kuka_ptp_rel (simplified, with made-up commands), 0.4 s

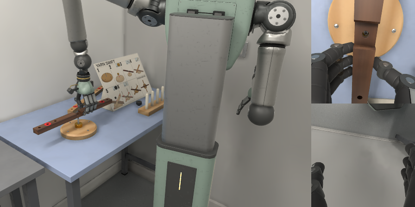R joints -14 2 -2 123 6 -108 -93, 365 -237 905, 1 0 -100, 0 100 0, 126, tips 0 -75 145, 23 74 147, 0 74 147, -23 74 147. L joints 47 128 -129 124 -15 -9 -35, -26 528 931, -3 0 -100, 24 97 -1, 25, tips 0 22 144, 23 -21 147, 0 -21 146, -23 -21 146. Torso joints 884. Base. Camera -1019 -167 1477, 87 30 -39, 34 -94 5

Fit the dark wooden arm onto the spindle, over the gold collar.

L: PTP_REL {A1 1.13, A2 -1.55, A3 -1.48, A4 -1.12, A5 0.90, A6 -0.25, A7 0.55}
L: GRIP(10.5)
